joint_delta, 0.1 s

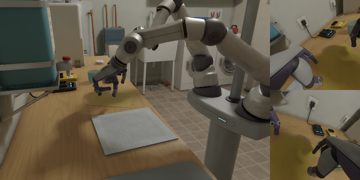R joints -6 21 124 -90 35 121, 547 -251 53, 8 16 -98, 78 -62 -3, 23, tips 16 20 137, 25 82 138, 5 36 99, -11 30 88. L joints -30 58 57 -12 39 7, 651 -99 57, -11 -14 -98, -87 49 2, 23, tips 16 -20 137, 25 -82 138, 6 -37 99, -11 -31 88. Camera 904 692 398, -41 -83 -37, -90 44 0

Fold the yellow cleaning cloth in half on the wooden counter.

R505504503486497512499t500500500i500499500m500499500r500499500 L501501508498491502499t500500501i500500500m500500499r500500500
